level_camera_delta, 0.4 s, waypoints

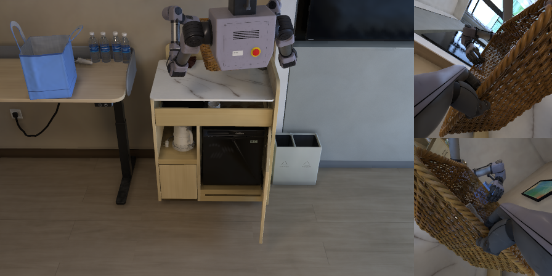R 237 906 2521, -28 95 16, -96 -26 -13, 2, tips 15 37 124, 21 54 126, 5 54 125, -11 54 122, -30 56 109. L -53 907 2490, 28 90 34, -94 33 -11, 3, tips 15 -34 124, 21 -51 125, 5 -52 125, -11 -53 121, -30 -54 109. Base. Camera 2141, 0 55 83, 100 0 0

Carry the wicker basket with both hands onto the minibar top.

R482532545500505500498t507536481i498475487m500488494r500495498l498498499 L480532555500503499497t506462481i499518491m500510495r501509495l503504498
